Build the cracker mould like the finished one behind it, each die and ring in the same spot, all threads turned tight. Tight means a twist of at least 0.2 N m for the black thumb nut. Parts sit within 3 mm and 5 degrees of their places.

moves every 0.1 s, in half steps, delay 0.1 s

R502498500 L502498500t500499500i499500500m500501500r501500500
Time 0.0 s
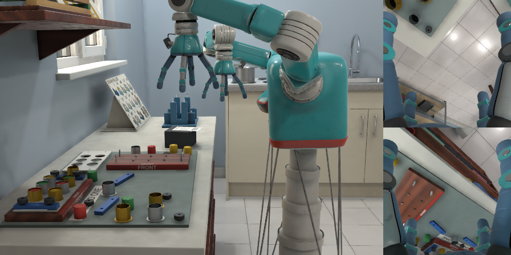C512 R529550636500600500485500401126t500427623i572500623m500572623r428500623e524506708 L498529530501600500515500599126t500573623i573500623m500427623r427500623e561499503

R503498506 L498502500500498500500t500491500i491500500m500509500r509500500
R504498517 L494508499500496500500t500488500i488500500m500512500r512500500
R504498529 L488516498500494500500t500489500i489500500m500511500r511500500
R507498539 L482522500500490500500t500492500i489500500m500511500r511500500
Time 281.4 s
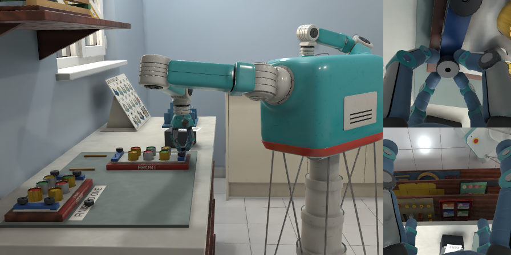C512 R618550708500600500424500435126t500427623i572500623m500572623r428500623e682514738 L490598643500600500434500424026t500520624i519500623m500480623r480500623e473523576

L502498500500618500500t500491496i492500496m500508496r508500496
L500496500500620502500t500483492i482500490m500517490r517500490
L500498500500620502500t500482491i479500488m500519489r520500489
L502496500502620500500t500481490i476500486m500521488r521500488
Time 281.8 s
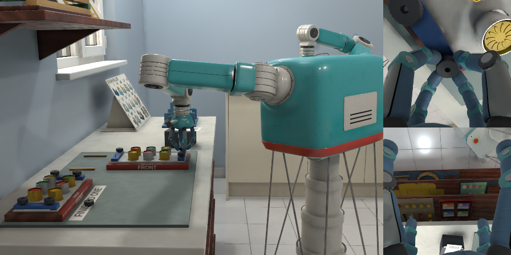C512 R618550708500600500424500435126t500427623i572500623m500572623r428500623e682514738 L490599643500600500400500500021t500518623i518500622m500484622r483500622e473523576

L502496500502620500500t500479488i473500482m500525484r525500484e500496498
L502496502502620500500t500478487i472500481m500526483r526500483
L502496502500620502500t500479487
L502496502500620502500i472500482r525500484
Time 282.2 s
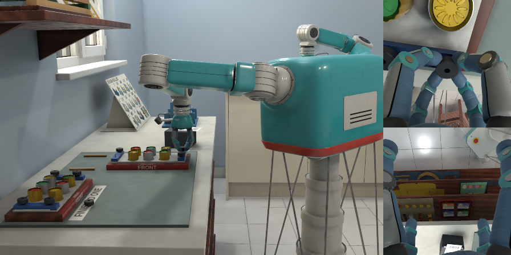C512 R618550708500600500424500435126t500427623i572500623m500572623r428500623e682514738 L490599642500600500436500577020t500517623i517500622m500484621r484500621e473523576

L502496502500622500500
L502494502502622500500e500498498
L502496502502622500500
L502496502502620500500
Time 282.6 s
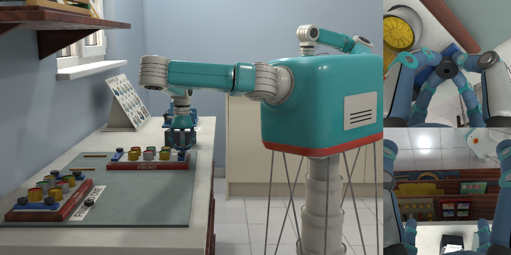C512 R618550708500600500424500435126t500427623i572500623m500572623r428500623e682514738 L490599642500600500532500595020t500517622i517500622m500484621r484500621e473523576

L502494502500620500500e501496506
L504496502500620500500
L504496502502620500500
L504496502502620500500
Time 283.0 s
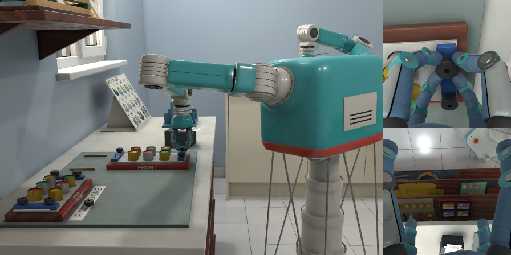C512 R618550708500600500424500435126t500427623i572500623m500572623r428500623e682514739 L490599642500600500589500546020t500517622i517500622m500484621r484500621e473523576

L504496502500622500500
L504496502500622500500e500496502
L504496502502620500500
L504496502502620500500
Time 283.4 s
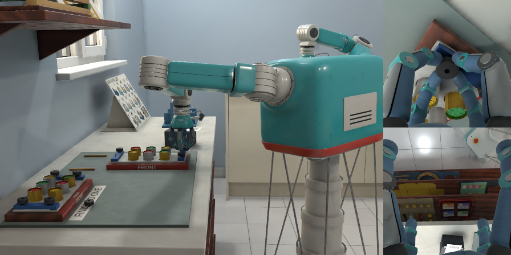C512 R618550708500600500424500435126t500427623i572500623m500572623r428500623e682514738 L489599643500600500587500450020t500517622i517500622m500484621r483500621e473523576

L504496502500622500500
L504496502500622500500e500496502
L504496501502620500500
L504496501502612500500
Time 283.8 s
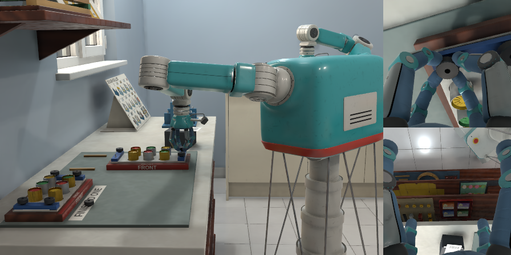C512 R618550708500600500424500435126t500427623i572500623m500572623r428500623e682514738 L490599643500600500526500403020t500517623i517500622m500484621r483500621e473523576

L504496501500572500500
hold
hold
hold
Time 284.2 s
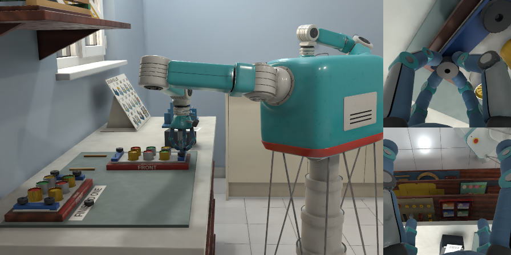C512 R618550708500600500424500435126t500427623i572500623m500572623r428500623e682514738 L490599643500600500483500401020t500517623i517500622m500484621r484500621e473523576

L504496501502496500500t500489495i485499492m500514493r514499493
L504496501502490500500t500501500i499500500m500501500r501500500
L504496501500472500500t500501500i501500500m500499500r499500500
L502496500500450500500t500502500i502500500m500497500r498500500
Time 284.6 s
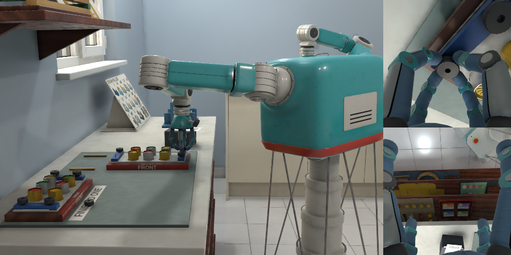C512 R618550708500600500424500435126t500427623i572500623m500572623r428500623e682514738 L490599643500600500493500400023t500520623i518500623m500483622r482500622e473523576

L502496500500420500500t500503499i503500499m500496499r497500499e500494500
L502496498500396498500m500497500
L502496498500384498500
L500498498500382500500r499500500
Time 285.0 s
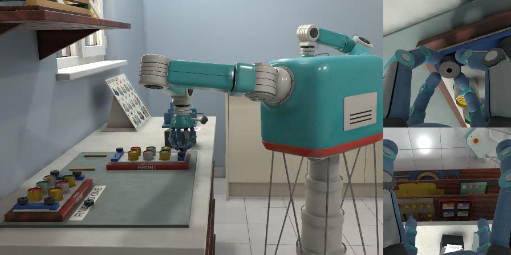C512 R618550708500600499424500435126t500427623i572500623m500572623r428500623e682514739 L490598643500600500559500419029t500522622i521500622m500480622r478500622e473523576

L500498498500382500500
L502496498500382498500i501500500m500499500e501496504
L500496498500382498500t500501501i502500501m500498501r499500501
L500496500500382500500
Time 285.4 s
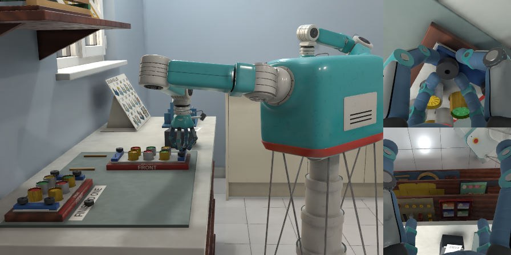C512 R618550708500600500424500435126t500427623i572500623m500572623r428500623e682514738 L490598643500600500600500493031t500523622i522500622m500479622r478500622e474523576

L500498498500382500500i502500501m500498501r499500501
L502498498500380500500t500501500r499500501
L502496498500382498500m500498501e501496504
L502496500500382498500r499500500
